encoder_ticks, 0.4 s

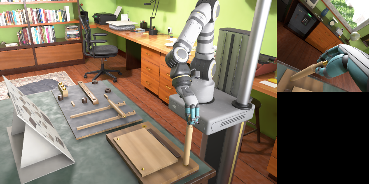R joints -25 1 3 120 47 39 -78, 360 268 218, 0 5 -100, 27 96 4, 7, tips 12 29 104, 21 50 105, 5 49 105. Torso joints 592. Base. Camera 823 752 620, -44 -80 -42, -88 48 0
1762,2062,2086,3415,2583,2492,1158,7,12,29,104,21,50,105,5,49,105,592,0,0,2048

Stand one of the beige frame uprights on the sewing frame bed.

1944,1955,2406,3516,2042,2253,2140,0,16,43,99,18,39,100,5,44,103,592,0,0,2048
